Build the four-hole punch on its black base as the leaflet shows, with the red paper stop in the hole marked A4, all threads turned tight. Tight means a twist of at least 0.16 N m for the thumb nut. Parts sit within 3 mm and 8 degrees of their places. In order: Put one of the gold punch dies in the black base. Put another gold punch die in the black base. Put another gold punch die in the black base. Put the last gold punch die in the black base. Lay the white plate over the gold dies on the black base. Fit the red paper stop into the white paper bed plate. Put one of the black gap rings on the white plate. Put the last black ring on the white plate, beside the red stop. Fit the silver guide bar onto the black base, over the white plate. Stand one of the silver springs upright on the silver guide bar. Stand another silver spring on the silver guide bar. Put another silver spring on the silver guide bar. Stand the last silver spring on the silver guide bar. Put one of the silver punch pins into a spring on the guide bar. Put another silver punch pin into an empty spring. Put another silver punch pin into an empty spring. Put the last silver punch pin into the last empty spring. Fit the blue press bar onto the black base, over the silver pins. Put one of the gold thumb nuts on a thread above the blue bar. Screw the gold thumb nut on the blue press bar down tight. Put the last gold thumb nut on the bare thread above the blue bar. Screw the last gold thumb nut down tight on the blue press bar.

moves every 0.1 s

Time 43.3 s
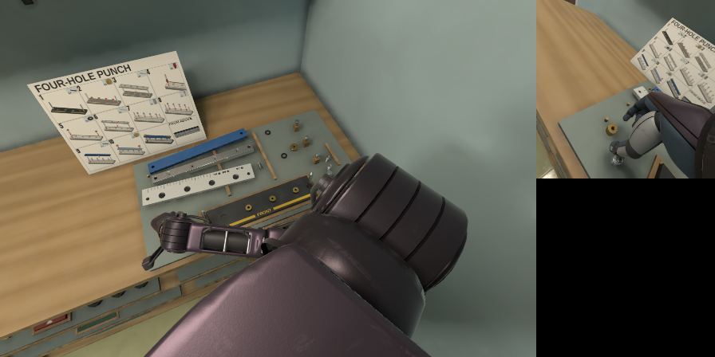C560 R427661298488599489432500573024t512514605i513565606m505537562r492534555l482533550e515622284 E452560

R492508503
hold
R499500499500500500500
hold
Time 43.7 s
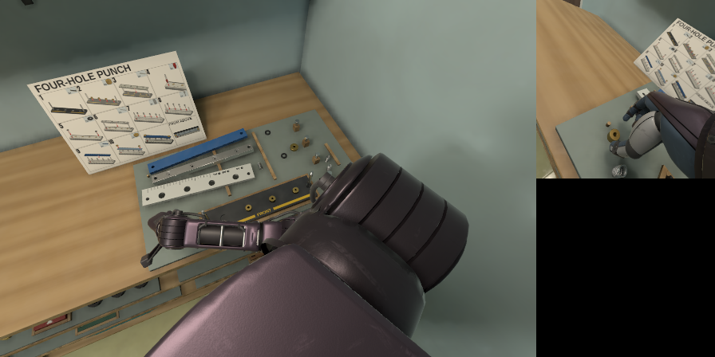C560 R423664299488598488429500571024t512514605i513565606m505537562r492534555l482533550e513621286 E452560

hold
R499506500t500505500i500494500e500498506
R499512499e500497510
R500515499t500505500i500494500e499498508
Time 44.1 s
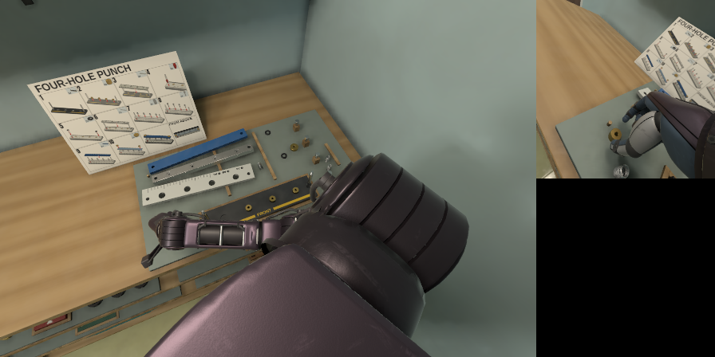C560 R423665299488599488429500570021t512516605i513562606m505537562r492534555l482533550e513621288 E452560

R500513499t500505500i500494500
R500508500t500504500i500494500
R499504499t500504500i500494500
Rt500505500i500494500
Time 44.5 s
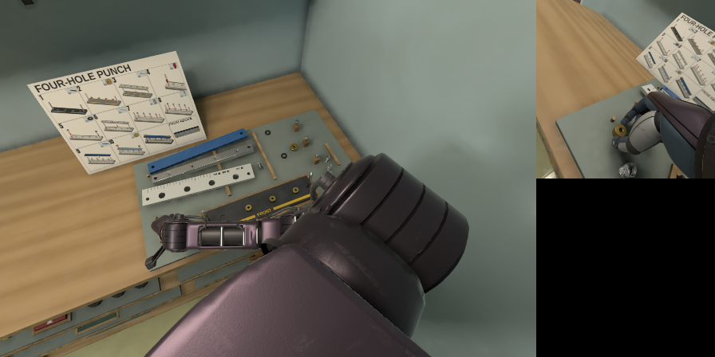C560 R423670299488598488429500570011t513522605i513554606m505537562r492534555l482533550e513621289 E452560

Ri500493500
Rt500501499i500497499
Rt500506498i501492497m500500499r500500499l500500499
Rt501511497i502488496m500500497r500500498l500500498
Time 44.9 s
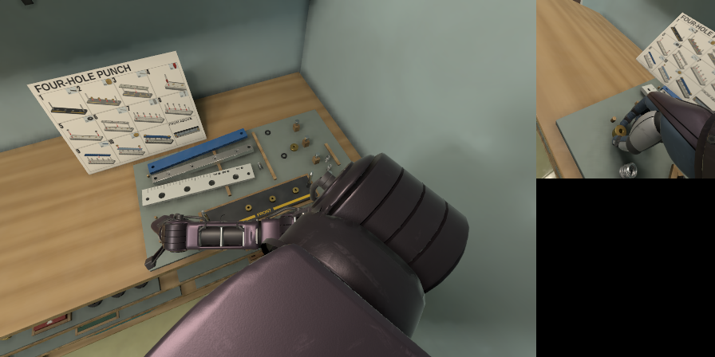C560 R423670299488598488429500571009t512522604i513551606m505537562r492534555l482533550e513621289 E452560

Rt501515496i502487495r500500497
Rt502515496m500500497l500500498
Rt502515496i502487496m500500497r500500498l501500498
R500500500i502487496r500500498
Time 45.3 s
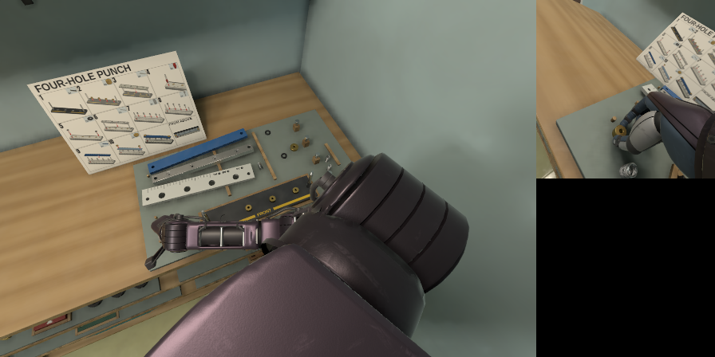C560 R423670299488598488429500571008t512523604i513550605m505537559r492533553l482533548e513621289 E452560

R500499500m500500497r500500498l500500498
R500496500
R500491501m500500498r500500498l500500498
R501483503m500500498r499500498
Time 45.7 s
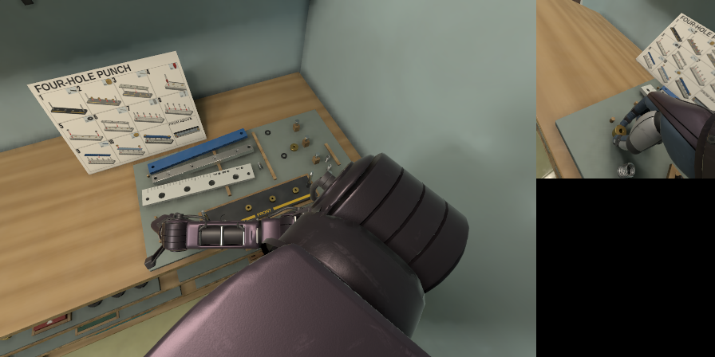C560 R423668299488599488429500570008t512524604i513551606m505537556r492533550l482533545e513621289 E452560

R505479514
R511478529m500500498r500501498l500501499
R516482543
R518485549
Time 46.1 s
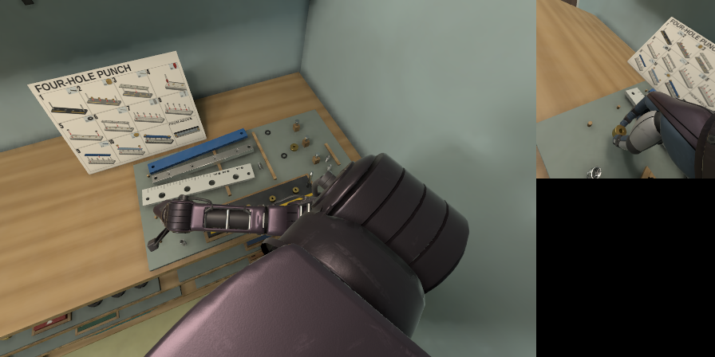C560 R427660310488599488429500571008t512524604i513551606m505537554r492534548l482534544e517619296 E452560

R523488545
R531487537i502486495m500500499r499501499l500501499e531485527
R541487521e541485520
R548487502
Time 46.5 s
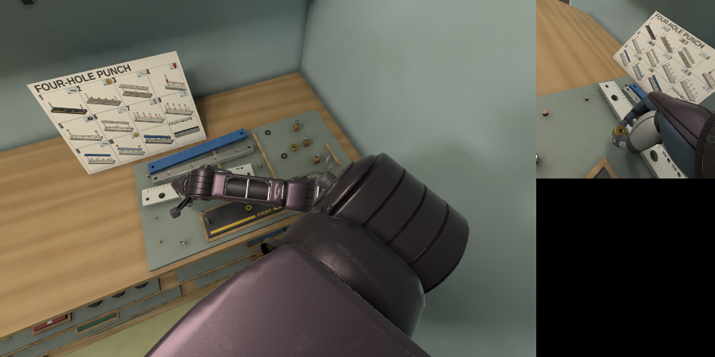C560 R438656324487598488429499570008t512524604i513551606m505537553r491535547l482535543e528613306 E452560

R551490486
R550493479
R543504480
R531519485
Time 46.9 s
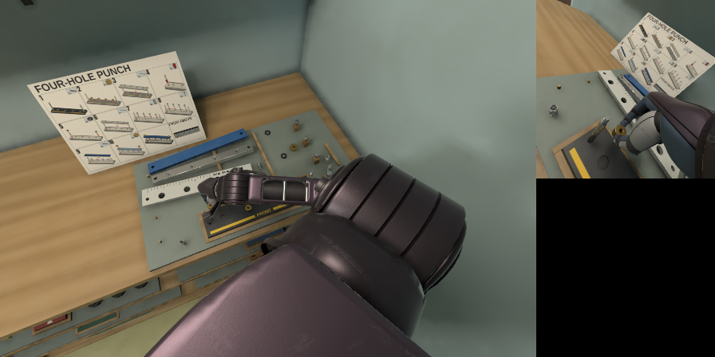C560 R457653319487598488429499571008t512524604i513551606m505537553r491535547l482535543e547609304 E452560

R519527490
R508526495
R502518498
R499511500
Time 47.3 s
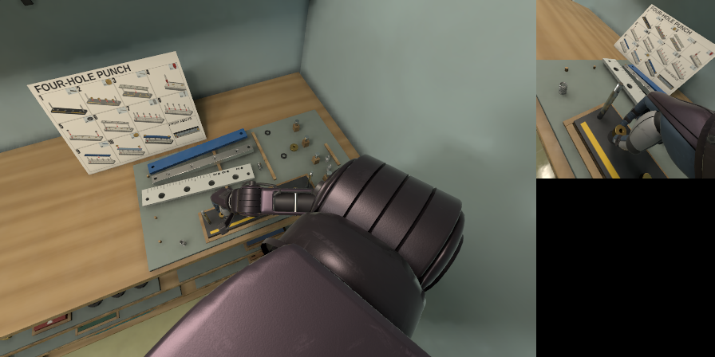C560 R462663316488598488429500570008t512524604i513551606m505537553r491535547l482535543e551609300 E452560

R499506499
hold
hold
hold
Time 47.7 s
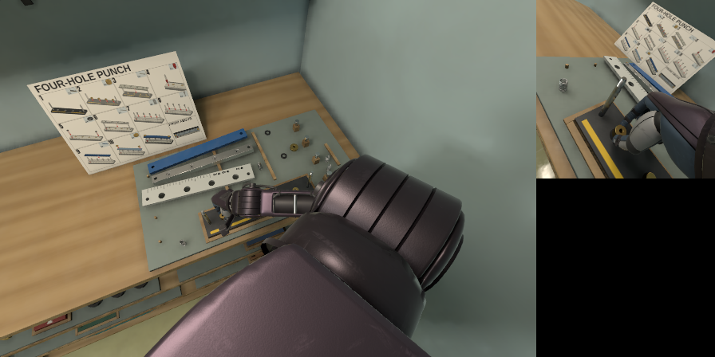C560 R462664316488598488429500570008t512524604i513551606m505537553r491535547l482535543e551610299 E452560

R499502499
R499504499
R499505499
R499505499
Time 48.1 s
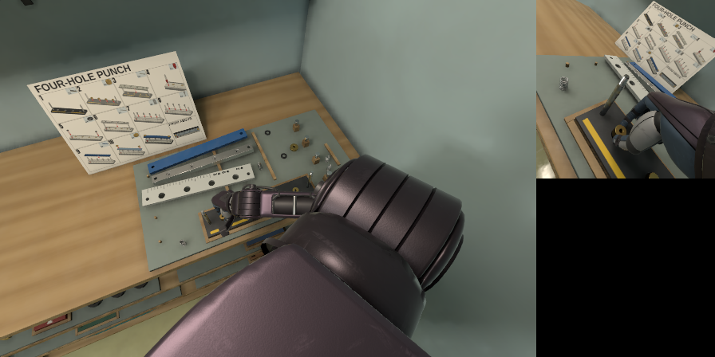C560 R462666316488598488429500570008t512524604i513551606m505537553r491535547l482535543e551610299 E452560

R500504500
R500504500
hold
hold
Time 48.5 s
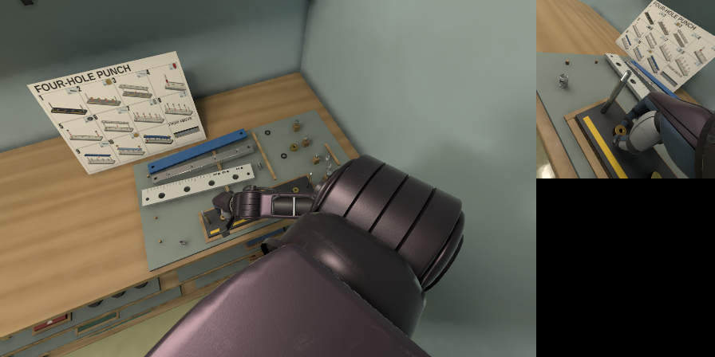C560 R462667316488598488429500571008t512524604i513551606m505537553r491535547l482535543e551611298 E452560

hold
R499499499t501507498i501493498
Rt500499500i500499500
R499498499t500498500i500502500
R499496500t500496500i499504500
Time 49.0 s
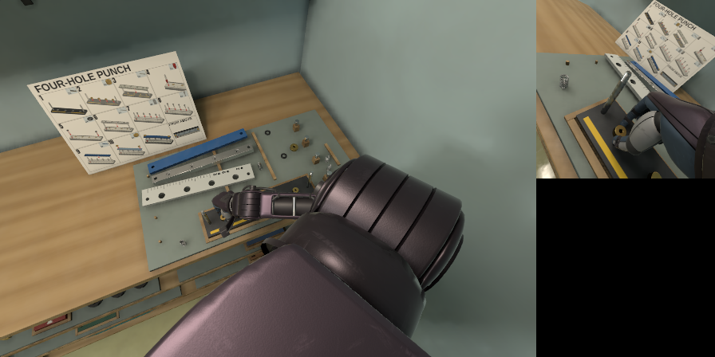C560 R462667316488598488429500571010t512522605i513552606m505537553r491535547l482535543e551611298 E452560

R496490504500500499500t500495500i499508499m500500502r500500501l500500501
R491484510501500498500t501497500i500507499m500498503r500499505l500500503
R483482519503500496500t500501500i500504500m500499506r500499504l500499503
R478484524505500495500m500500503l501498505
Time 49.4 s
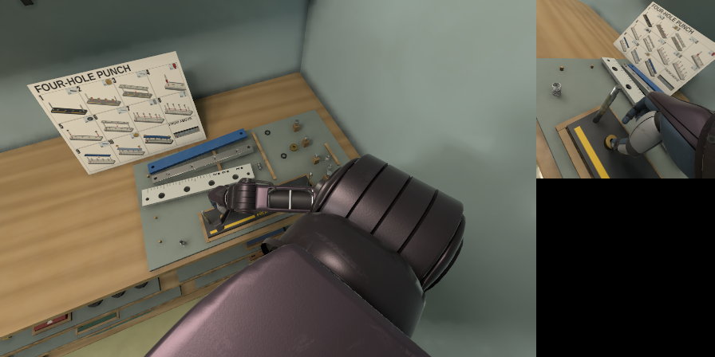C560 R459662320490599490429500571017t513518605i513559605m505536556r491534551l482535545e547610302 E452560

R481493520504500496500t500502500i500499500m500500505r500500502l501498503
R488502513503500497500m500500504
R495505505m500500504r500500502l500500501e494500504
Rr500500502l500500502
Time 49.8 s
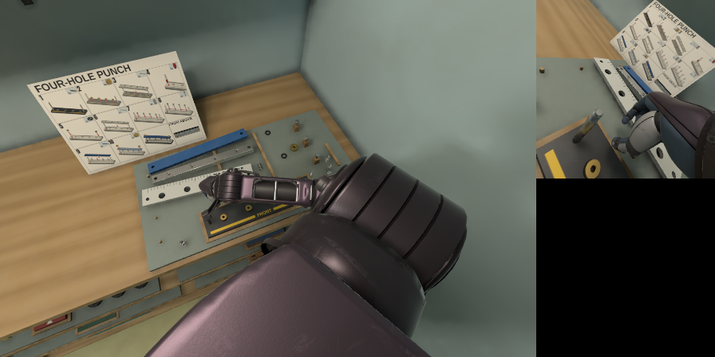C560 R454661326494600494429500570014t512520605i513558605m505536561r491534553l482533548e541611305 E452560

hold
Rr500500502
hold
Rt500499500i500502500m500500501
Rt500493501i500509501m499501510
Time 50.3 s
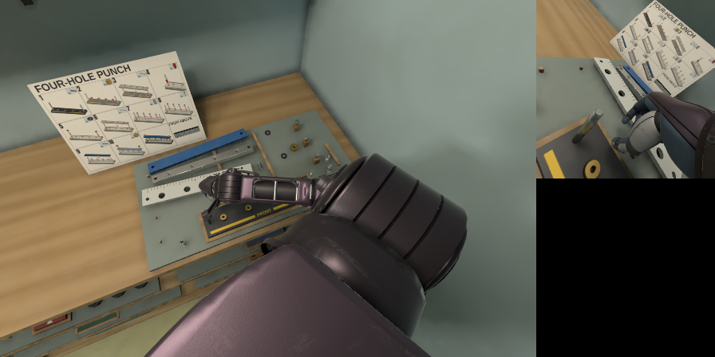C560 R454661326494600494429500571015t512520605i513559605m505536562r491534555l482533550e541611306 E452560

Rt500482502i502519502m498511529
Rt500474500i505525500m499536540
Rt500476497i504519498m500546532
Ri506512497m502542514
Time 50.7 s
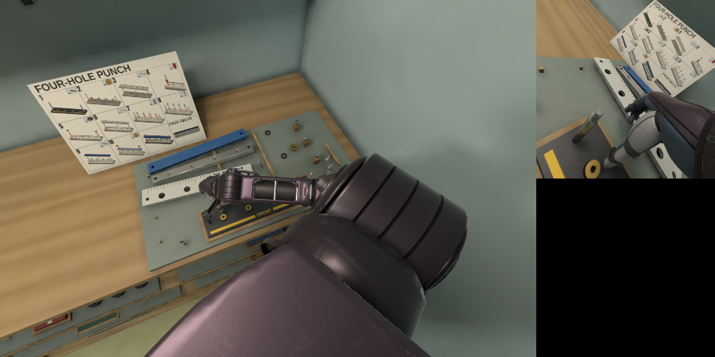C560 R454661326494600494429500571065t512496605i516583606m504565603r491534555l482533550e541611306 E452560

Rm502524502
hold
Rm500504500
Ri500502499
hold
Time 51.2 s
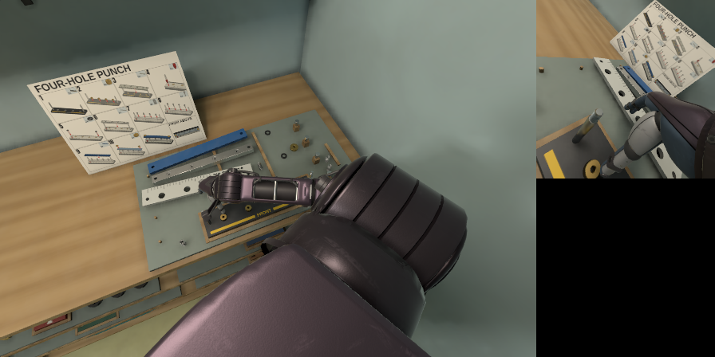C560 R454661326494600494429500571081t512489603i520587605m505590605r491534555l482533550e541611306 E452560

R498500501500502500500t500505502i500497501m500495500
R493499507501506499500i500498500
R488498514501511498500
R483498520502515498500t500506501i500501499m500501500
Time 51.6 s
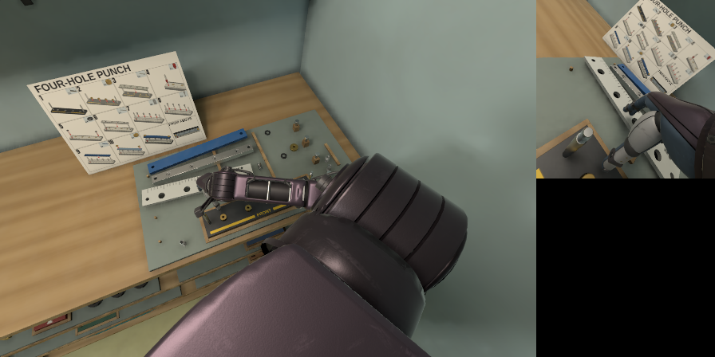C560 R451661330495600495436501577076t512494605i520581607m505585605r491534555l482533550e537612305 E452560

R481498522502517498500t500501500i500504499m500499500
R481498522502518497500t500502501
R481498522502519497500t500506501i500501500m500495500r500500499l500500499
R481500523502519497500t500499500i500500499m500501500r500500501l501500500
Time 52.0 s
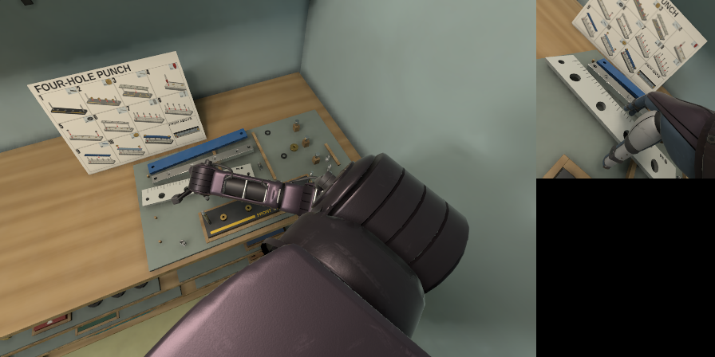C560 R445660338497600498454501589075t512497605i520585606m505584605r491534555l482533550e524615303 E452560

R482502521502517497500t500504500m500499500r500500499l500500499
R486506515502512498500t500507501i500498500m500497500r500500498l500500498
R492508508501506499500t500512501i500498500m500494500l500500498
R497506502t500494499i501505499m500502500r500500499l501500500
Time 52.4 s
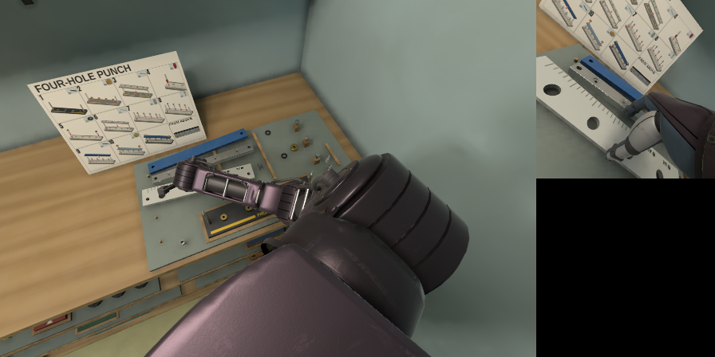C560 R440663344500600499471501596060t512506607i519578607m505580605r492534553l482533548e513616302 E452560

Rt500490498i500503499m500504500r500500502l500500501
Ri500504499r500500502
Ri500503499l500500501
Rt500501500i501505499m500498500r500500501
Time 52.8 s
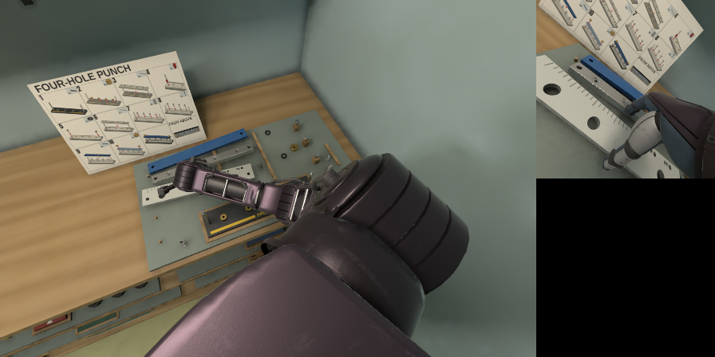C560 R440663344500600500470500596075t512495605i519580607m505584605r492534555l482533549e512616302 E452560

R500504500501501500500t500505500i501502499m500496500
R500510500i500501499m500495500
R500514499t500504500i500500499m500495500
R499513499t500504500i500502499m500495500
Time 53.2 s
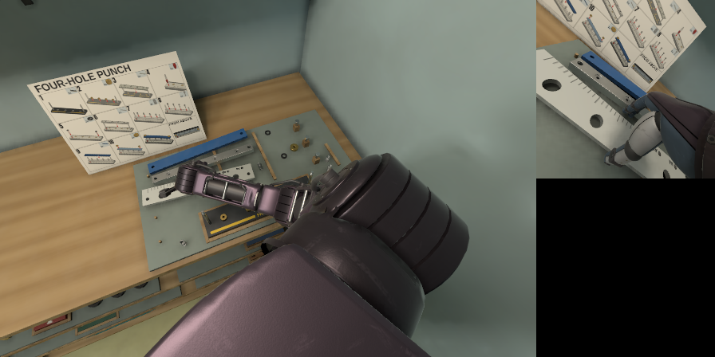C560 R440667344500600500471500596066t512500605i520579607m505578605r492534555l482533550e512616301 E452560

R500509499t500504500i500503498m500495500
R500505499t500504500i500508498m500495500
R500502499t500503500m500495500
Rt500504500m500495500
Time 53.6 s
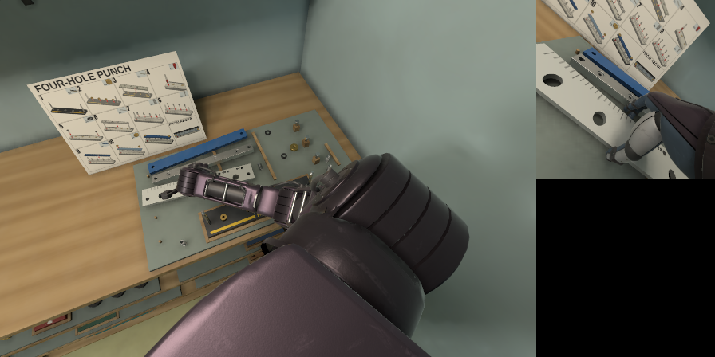C560 R440669344500600500471500596062t512504605i520585606m505573605r492534555l482533550e511616301 E452560

Rm500500499
Ri500499500m500498499
Rt501508500i500496501m500495499r500500498l500500499
Rt501514500i500493502m500492500l500500498
Rt501514499m500492499r500500497l501500498
Rt501514499i500495501m500490499l501500498
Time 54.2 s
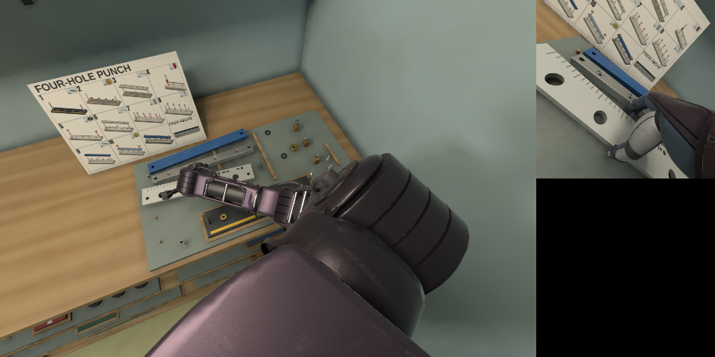C560 R440669344500600500471500596057t513508605i520581607m505574605r492534553l482533548e511616301 E452560

Rt500512499r500500498l501501498
Ri500498500m500488498r500500498
Rr500500498l500500498
Rr500500498l500500498
R500499499
R500498499r500501498l500500498
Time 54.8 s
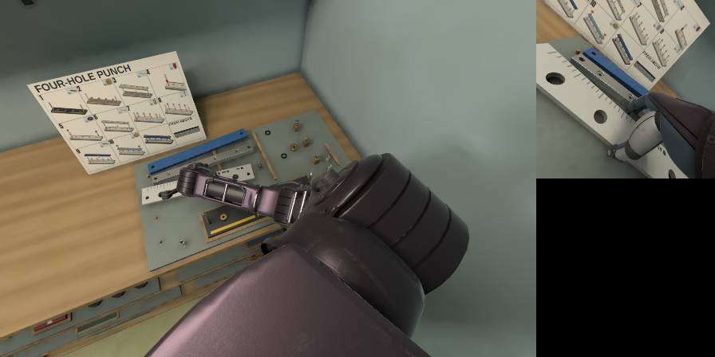C560 R440669344500600500471500596055t513508605i519577607m505574605r492533550l482534545e511616301 E452560

R500497499
R500495499
R499493499
R499491499t499513499r500501499l500501499
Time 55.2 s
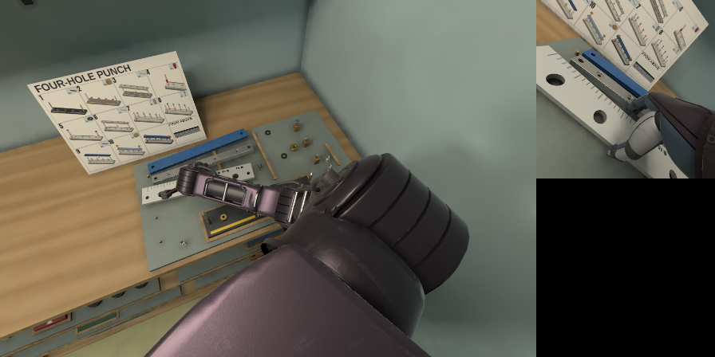C560 R440668344500600500471500596055t513508605i519577607m505574605r492534549l482534543e511616301 E452560

R500487500e503498506
R500481500e504497507
R500472499e504497508
R500465498500499500500r499501499e501499502
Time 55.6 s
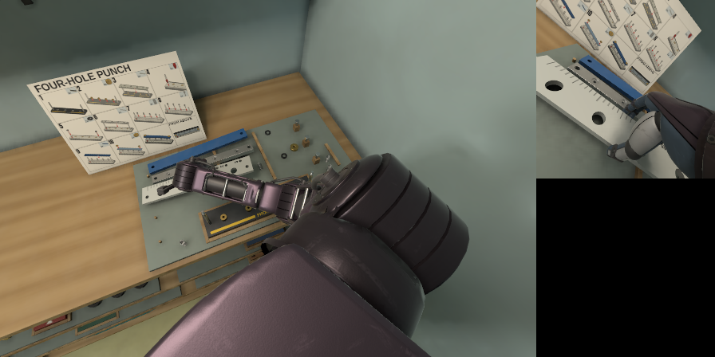C560 R440661344500600500471500596055t513508605i519577607m505574605r492535548l482535543e513615303 E452560

R501463497501498500500e492510476
R504465496500497500500e477518445
R509471495500496500500e468517433
R513479495500491499500e482509456
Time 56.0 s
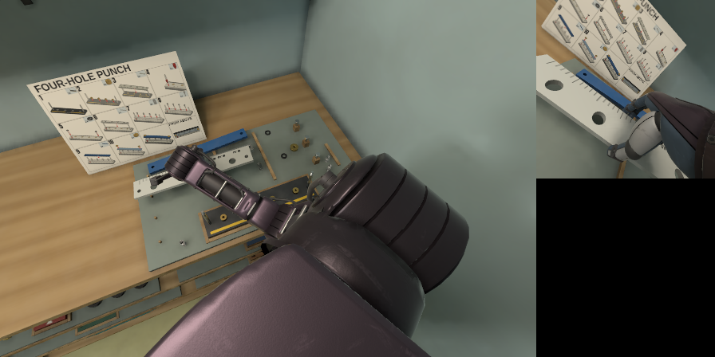C560 R441647344499600500468500595055t513508605i519577607m505574605r491536547l482535543e506620287 E452560

R513486495501485499500e504505485
R512491496501480499500e522502507
R510493497501479500500e532499521
R509494496500479500500e537495528
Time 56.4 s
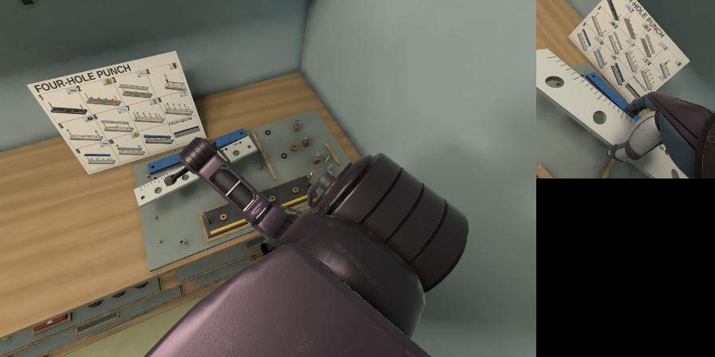C560 R446643342500600501446499584055t513508605i519577607m505574605r491536547l482535543e511621286 E452560

R509495495500479500500e534494526
R510496494499479500500
R510497494500479500500
R510497495500479500500e530489523
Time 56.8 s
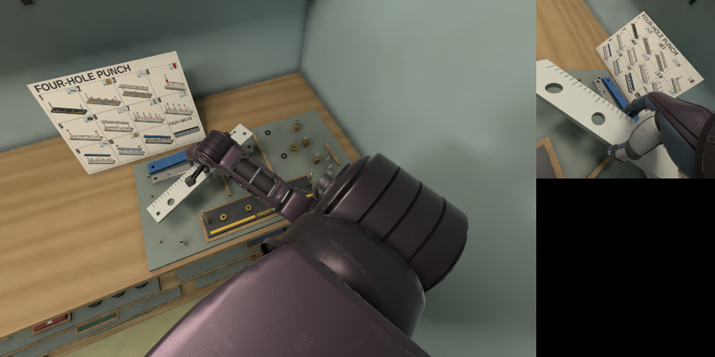C560 R450642341500600501425499566055t513508605i519577607m505574605r491536547l482535543e523619295 E452560

R510497495500479500500e535482532
R511497496499480500500e535478535
R511497496499479500500e530479528
R510497495499479500500
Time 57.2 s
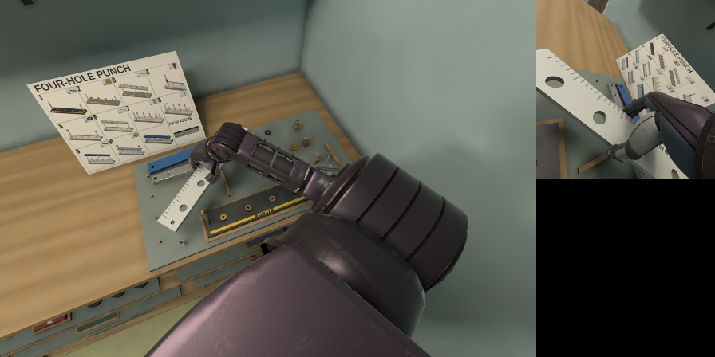C560 R454641339500600501410499543055t513508605i519577607m505574605r491536547l482535543e536612306 E452560

R510497494500479500500
R510497495500479500500
R510497496500479500500
R510497496499480500500
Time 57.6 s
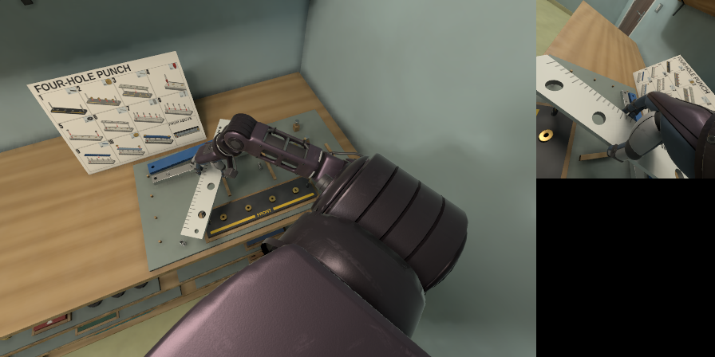C560 R458640338500600501401499515055t513508605i519577607m505574605r491536547l482535543e542606312 E452560

R510497496500480500500
R510497495500480500500
R510497495500479500500
R510497495499479500500
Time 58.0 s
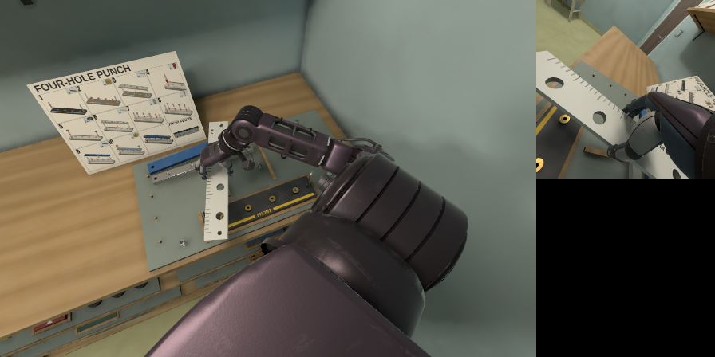C560 R462639336499600501401499488055t513508605i519577607m505574605r491536547l482535543e546600317 E452560

R510497496499479500500
R510497495500479500500
R510497495500479500500e503485513
R509497495500480500500e503483514
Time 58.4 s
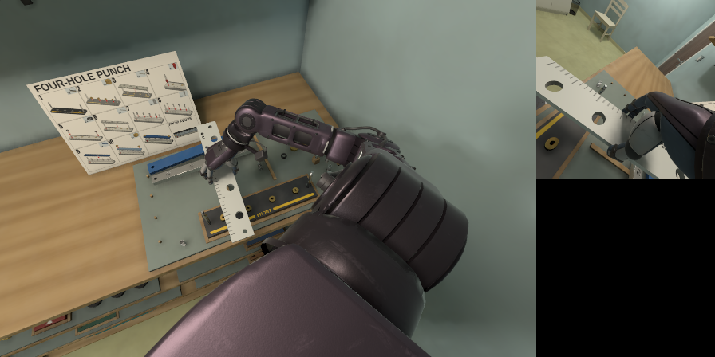C560 R466638334499600500408499460055t513508605i519577607m505574605r491536547l482535543e547596321 E452560

R510497496500480500500e502479517
R510497495500479500500e501478517
R510497495500479499500e499479516
R510497495500479499500e498480515
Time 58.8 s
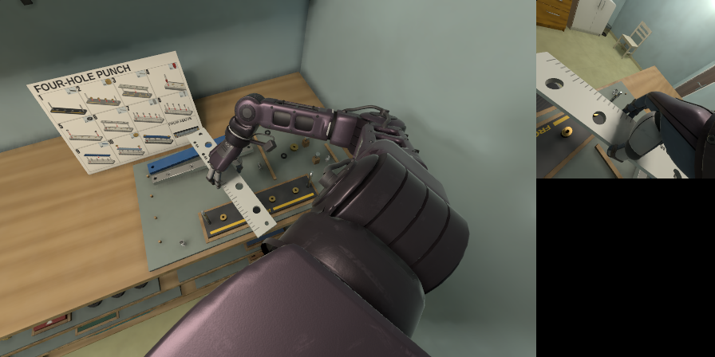C560 R470638333499600500423499436055t513508605i519577607m505574605r491536547l482535543e548588327 E452560

R510497496500480500500e497481514
R510497496500480500500e496482513
R510496495500479500500e495484511
R510496495500479500500e494485510
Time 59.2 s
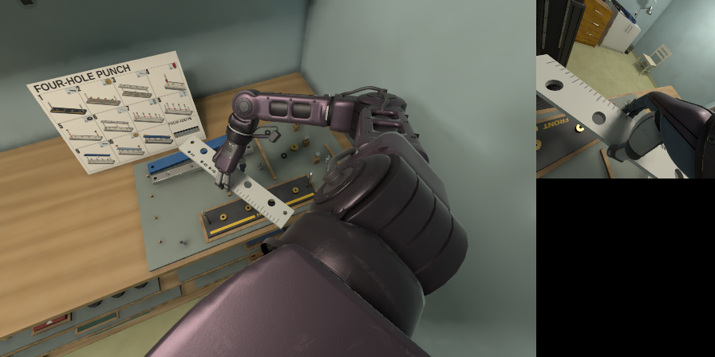C560 R474637331499600500444500417055t513508605i519577607m505574605r491536547l482535543e546581332 E452560

R510497495500480500500e495486509
R510497495500480499500e493487509
R510497495500479499500e492487509
R510496495500479500500e492486509
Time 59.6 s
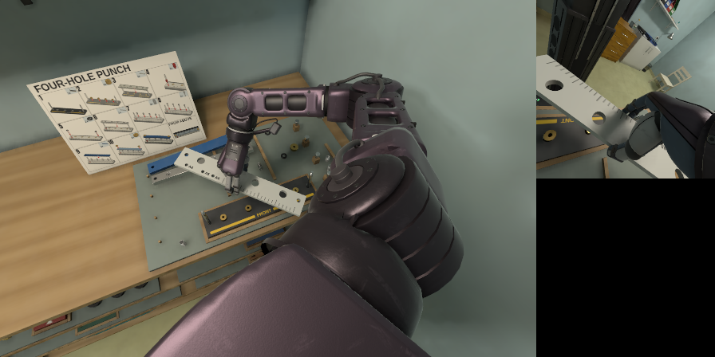C560 R478636330500600500469500405055t513508605i519577607m505574605r491536547l482535543e543576335 E452560

R510497495500479500500t498512499m500488499e493487508
R511497495500479500500e492489507
R510497495500479500500e492487507
R510497495500479499500e491484508
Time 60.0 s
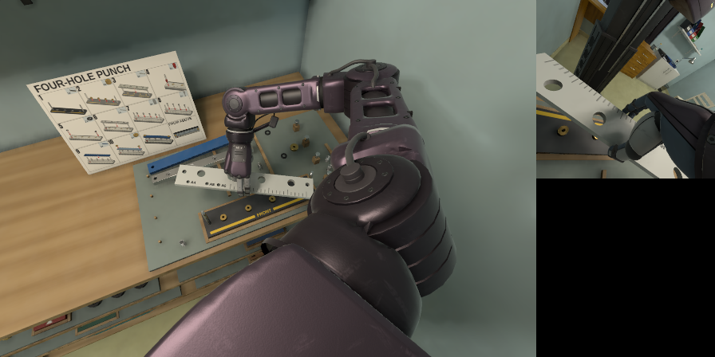C560 R482635328499600500497500400055t512508605i519577607m505574606r491536547l482535543e541571338 E452560

R510498495500479499500e489481509
R511499495500479500500e490482508
R511500495500480500500e490482507
R513504494500481500500t501512499e492487505
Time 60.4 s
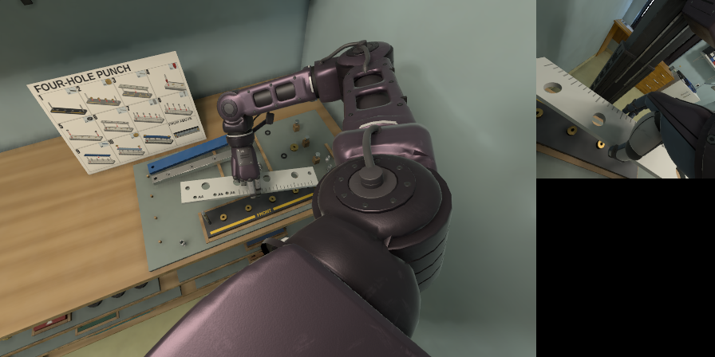C560 R487635327499600500525500403055t511508605i519577607m505574606r491536547l482535543e537564341 E452560

R514508493500483499500e495492503
R511513494500489499500e497499501
R505514496e495501501
R501512498e495501501
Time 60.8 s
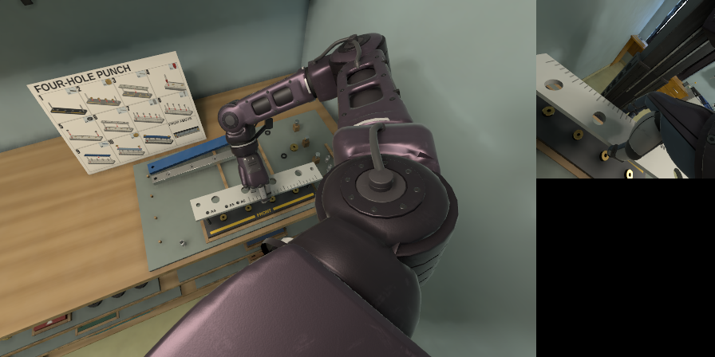C560 R491640325500600499540499408055t513508605i519577607m506574606r491536547l482535543e534563342 E452560

R500507499e496499501
R500503499e497498501
Re500499500
hold
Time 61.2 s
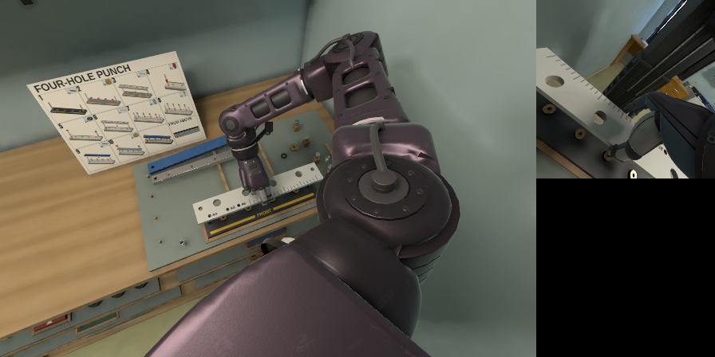C560 R491642325500600499540499408055t513508605i519577607m505574606r491536547l482535543e533562343 E452560

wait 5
R500499498
hold
hold
hold
